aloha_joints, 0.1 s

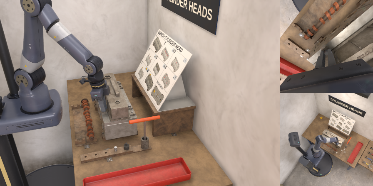R joints 33 24 109 5 41 168, 378 -192 128, 12 -1 -99, 42 90 4, 11. Torso joints 545. Base. Camera 261 -1239 793, 24 84 -49, 96 -28 -1
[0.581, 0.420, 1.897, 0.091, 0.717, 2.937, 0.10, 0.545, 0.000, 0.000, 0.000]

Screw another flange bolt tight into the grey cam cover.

[0.588, 0.420, 1.898, 0.110, 0.717, 2.917, 0.24, 0.545, 0.000, 0.000, 0.000]
